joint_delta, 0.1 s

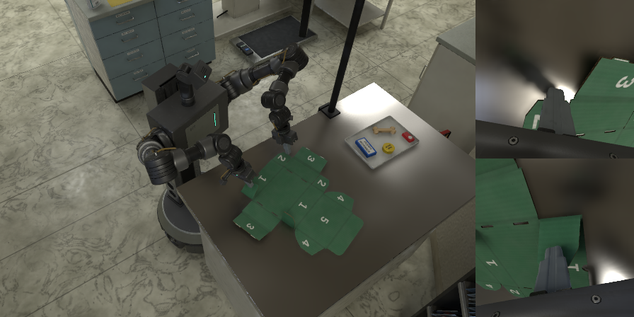R joints 133 24 -105 115 -61 18 94, 501 -93 59, 30 24 -92, -95 -2 -31, 0. L joints 134 26 -113 122 -69 14 94, 496 186 14, 32 2 -95, 95 2 32, 0. Torso joints 614. Base. Camera 1059 -792 1423, -40 45 -80, 75 66 -1

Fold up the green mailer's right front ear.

R471475499513515456529501 L500503500500502500498501 B500500500
